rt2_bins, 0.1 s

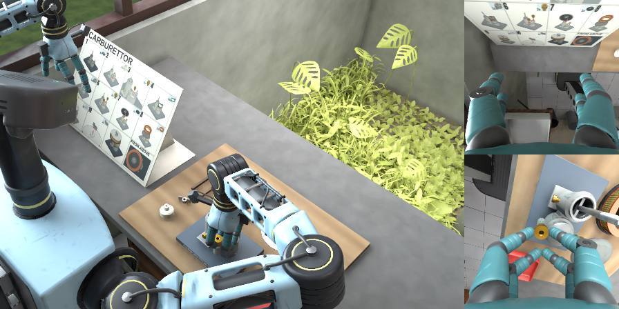R 389 -124 104, 0 0 -100, 94 33 0, 20, tips 19 -18 131, 19 18 131, -19 8 128, -19 -8 128. L 371 432 274, 0 0 -100, 0 -100 0, 112, tips 19 66 131, 19 -66 131, -19 -66 131, -19 66 131. Base. Camera -143 -593 1054, 55 48 -69, 69 -73 4

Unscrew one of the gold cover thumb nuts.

0 125 128 128 128 128 84 187 128 126 128 128 128 128 128 133 130 128 123 130 128 128 128 128 128 128 0 128 128 128 128 128 128 128 128 128 128 128 128 128 128 128
